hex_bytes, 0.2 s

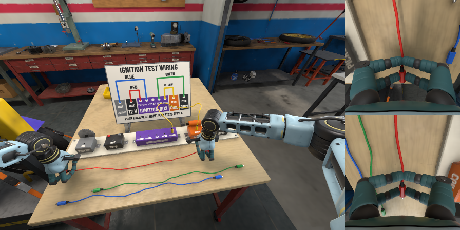R 143 559 364, -3 100 1, -14 -1 99, 0, tips 19 -4 107, 19 7 108, -19 11 108, -19 -11 108. L -442 567 272, 1 100 3, 11 3 -99, 0, tips 19 5 107, 19 -6 107, -19 -11 107, -19 11 108. Base. Camera 593, 0 65 76, 100 0 0

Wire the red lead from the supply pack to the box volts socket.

83981073577B97E849FFF80080080080080080080080080080080080080C7E07639188CD703FFF800800800800800800800800800800800800800800800
